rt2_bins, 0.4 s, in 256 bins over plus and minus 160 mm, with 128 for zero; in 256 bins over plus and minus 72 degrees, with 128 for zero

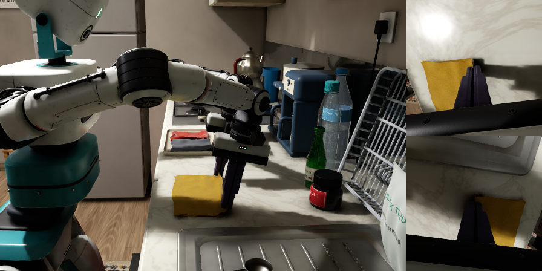R 491 -157 27, -20 0 -98, -98 0 20, 2. L 490 45 27, -20 0 -98, 98 0 -20, 2. Base. Camera 389 -973 446, 5 96 -29, 100 -5 0

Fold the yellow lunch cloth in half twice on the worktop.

0 128 128 128 128 128 128 206 128 128 128 128 128 128 199 128 128 128
